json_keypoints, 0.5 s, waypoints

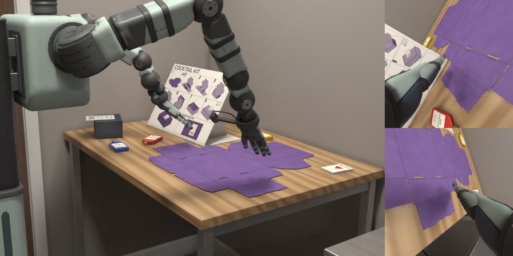R 543 -245 854, -14 -15 -98, 89 42 -19, 25, tips 46 87 63, 22 121 82, 3 129 86, -15 122 82. L 564 232 836, -17 2 -99, -97 17 17, 25, tips 47 -87 63, 22 -121 82, 3 -129 85, -15 -122 82. Base. Camera -357 -1296 1307, 54 81 -25, 83 -55 1
{"right": {"points": [560.1, -227.0, 971.7, 523.2, -254.2, 858.6, 563.1, -235.2, 850.0], "thumb": [46.2, 87.2, 62.5], "index": [22.5, 120.7, 81.6], "middle": [3.4, 129.0, 85.9], "ring": [-15.3, 122.3, 81.5]}, "left": {"points": [583.5, 229.5, 954.2, 541.5, 236.2, 839.7, 585.5, 228.4, 832.1], "thumb": [46.6, -87.0, 62.5], "index": [22.5, -120.7, 81.6], "middle": [3.1, -129.2, 85.4], "ring": [-15.2, -121.7, 82.1]}, "base": [0.0, 0.0, 0.000]}

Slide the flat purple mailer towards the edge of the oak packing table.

{"right": {"points": [601.1, -204.8, 952.5, 564.0, -222.3, 837.5, 606.2, -208.3, 830.6], "index": [22.4, 120.8, 81.6], "middle": [4.1, 128.8, 85.7], "ring": [-14.6, 122.9, 81.0]}, "left": {"points": [583.5, 229.8, 954.5, 541.7, 236.4, 840.0, 585.3, 228.8, 832.4], "index": [22.4, -120.8, 81.6], "middle": [3.2, -129.2, 85.5], "ring": [-15.2, -121.8, 82.0]}, "base": [0.0, 0.4, 0.000]}
